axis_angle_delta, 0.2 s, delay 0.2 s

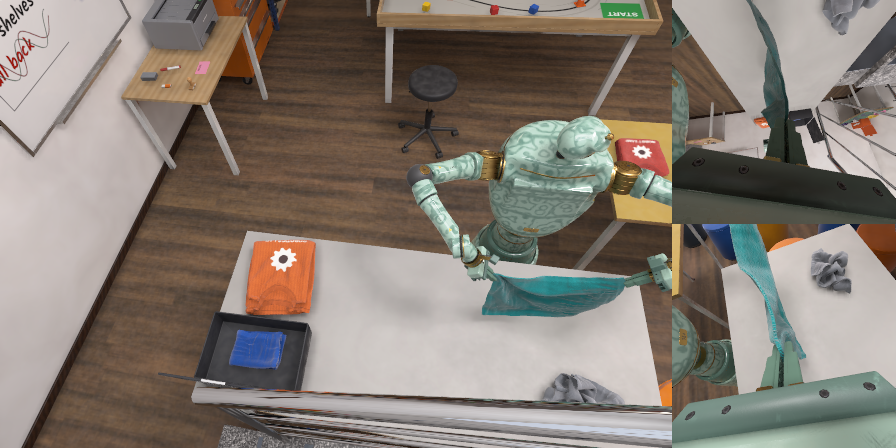R 482 -188 318, 8 65 -76, 99 -10 2, 3. L 485 209 415, 17 -72 -67, 94 -8 33, 2. Base. Camera 1206 -483 1766, -50 -18 -85, -19 98 -9

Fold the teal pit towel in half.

right position: -1.0 -2.2 3.1; rotation: -0.95 0.09 0.30 11.9; gripper: 0.0
left position: -1.4 1.2 -3.8; rotation: -0.42 0.90 -0.11 8.3; gripper: 0.0
base: 0.0 0.0 0.0
